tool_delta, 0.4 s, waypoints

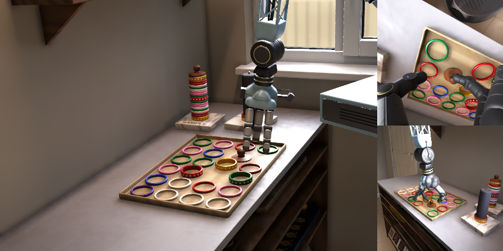R 171 595 1589, -15 98 13, -12 11 -99, 57, tips 0 -41 165, 30 125 157, 0 39 167, -30 125 157. Camera 671, -3 33 94, 100 8 0

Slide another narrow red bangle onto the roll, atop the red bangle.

R491633520484517464501t500500500i500500500m500500500r500500500
